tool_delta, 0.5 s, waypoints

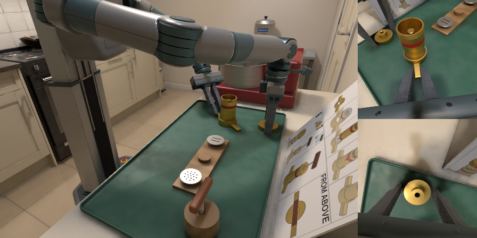R 300 390 663, 0 100 0, -35 0 -94, 82. L 140 384 772, 26 73 -63, -92 0 -39, 18. Base. Camera 1210, -2 47 88, 100 4 0

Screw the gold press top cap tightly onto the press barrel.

R500500500500500500451 L500499500501500499482 B500500500
